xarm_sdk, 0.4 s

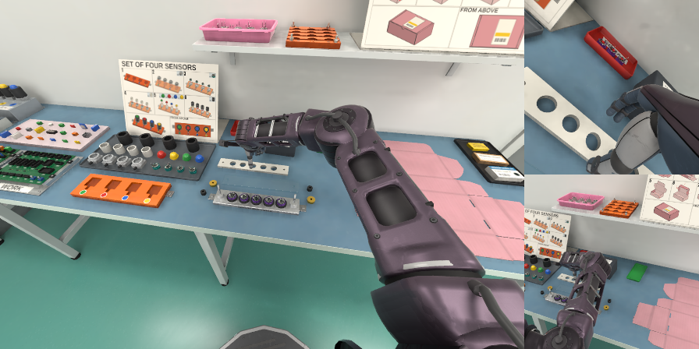R 667 -97 41, 0 0 -100, 93 -36 0, 56, tips 13 5 105, 20 73 106, 5 73 106, -8 34 55, -18 32 50. Base. Head -12 46. Camera 130 -18 523, 68 -14 -72, -21 -98 0
arm.set_servo_cartesian([666.9, -97.0, 41.2, 180.0, 0.0, 69.1])
arm.set_gripper_position(585)
arm.move_thumb(12.8, 5.2, 104.6)
arm.move_index(20.2, 73.3, 105.7)
arm.move_middle(5.5, 73.3, 105.8)
arm.move_ring(-8.1, 34.1, 55.5)
arm.move_little(-18.0, 32.5, 49.9)
base.move(0.0, 0.0, 0.0)
head.move(-12.0, 46.0)

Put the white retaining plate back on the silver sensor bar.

arm.set_servo_cartesian([666.1, -96.2, 9.3, 180.1, 0.0, 68.4])
arm.set_gripper_position(587)
arm.move_thumb(12.8, 5.0, 104.5)
arm.move_index(20.1, 73.7, 105.5)
arm.move_middle(5.5, 73.8, 105.7)
arm.move_ring(-8.1, 34.2, 55.7)
arm.move_little(-17.7, 32.5, 49.3)
base.move(-0.1, 0.1, 0.0)
